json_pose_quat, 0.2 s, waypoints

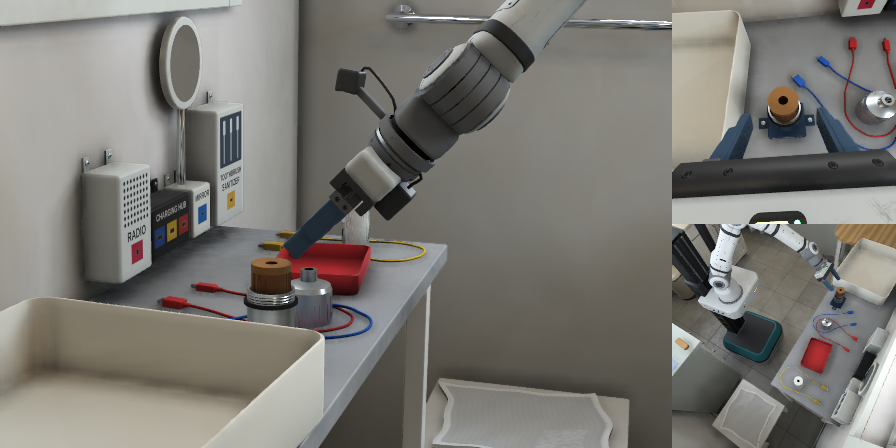R 663 218 154, 69 -7 -72, -10 -99 1, 72. Camera 464 1340 429, 15 -96 -23, -99 -15 2
{"arm": {"position": [0.663, 0.218, 0.154], "rotation": [0.022, 0.925, -0.045, 0.377], "gripper": 0.072}}

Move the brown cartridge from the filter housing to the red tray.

{"arm": {"position": [0.668, 0.217, 0.147], "gripper": 0.060}}
